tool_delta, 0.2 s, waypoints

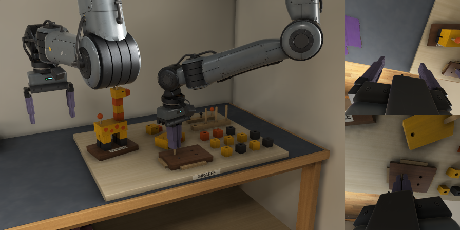R -4 451 1040, 0 100 0, 74 0 67, 7. L -336 322 954, 0 100 0, 90 0 44, 94. Base. Camera 522, -1 33 95, 100 2 0

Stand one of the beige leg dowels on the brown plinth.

R500500500500500500513 L501500500 B500500500
